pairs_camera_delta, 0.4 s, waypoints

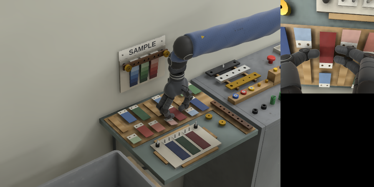R 149 82 1989, 1 82 57, -81 34 -48, 38, tips 0 -31 158, 15 29 160, -15 29 160. Base. Camera 1225, 0 -82 -57

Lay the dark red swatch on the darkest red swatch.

position x=+0 y=+0 z=+0 grip=-10 thumb thumb_x=+0 thumb_y=+4 thumb_z=+0 index index_x=+0 index_y=-5 index_z=+0 middle middle_x=+0 middle_y=-4 middle_z=+0 | base forward=+0 left=+0 turn_left=+0.0
